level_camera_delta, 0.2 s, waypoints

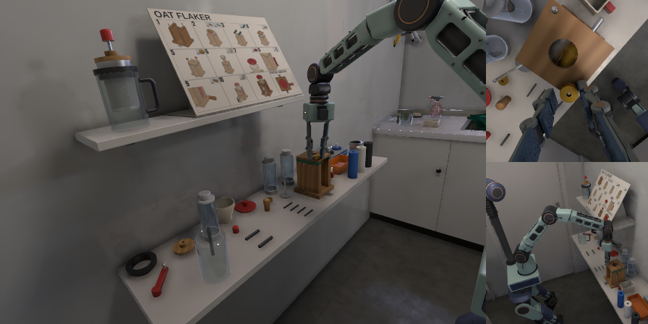R 243 297 873, -7 100 -4, 99 7 8, 34. Base. Camera 480, -4 33 94, 99 11 0

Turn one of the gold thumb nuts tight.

R501500501500500500500
